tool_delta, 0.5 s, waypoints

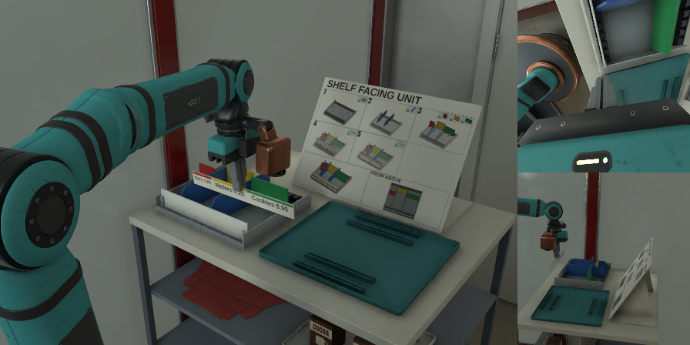R -52 505 1038, 6 100 5, 64 -8 77, 2. Camera 658, -1 42 91, 100 2 0

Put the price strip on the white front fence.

R622490536495501501499
